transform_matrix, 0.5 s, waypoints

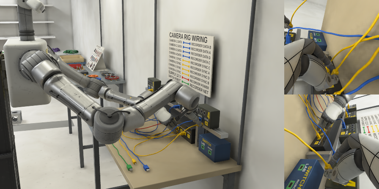R 747 -367 170, 64 0 -77, 5 100 3, 2, tips 16 38 134, 17 62 135, 7 49 67, -11 47 60. L 748 -130 40, 64 -2 -77, 0 100 -2, 2, tips 17 -38 133, 17 -63 135, 7 -49 67, -11 -47 60. Base. Camera 57 -1441 652, 35 90 -27, 93 -36 0
right matrix: -0.770 0.049 0.636 0.747 0.060 0.998 -0.005 -0.367 -0.635 0.034 -0.772 0.170; gripper: 0.002; thumb: 0.016 0.038 0.134; index: 0.017 0.062 0.135; middle: 0.007 0.049 0.067; ring: -0.011 0.047 0.060
left matrix: -0.771 0.003 0.637 0.748 -0.012 1.000 -0.019 -0.130 -0.637 -0.022 -0.771 0.040; gripper: 0.002; thumb: 0.017 -0.038 0.133; index: 0.017 -0.063 0.135; middle: 0.007 -0.049 0.067; ring: -0.011 -0.047 0.060
base: 0.000 0.000 0.000

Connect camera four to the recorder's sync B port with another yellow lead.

right matrix: -0.768 0.035 0.639 0.753 0.055 0.998 0.012 -0.366 -0.638 0.044 -0.769 0.172; gripper: 0.000; thumb: 0.020 0.055 0.129; index: 0.020 0.045 0.129; middle: 0.007 0.049 0.068
left matrix: -0.767 0.010 0.641 0.757 -0.016 0.999 -0.035 -0.128 -0.641 -0.037 -0.767 0.043; gripper: 0.001; thumb: 0.020 -0.053 0.128; index: 0.020 -0.046 0.129; ring: -0.011 -0.047 0.059
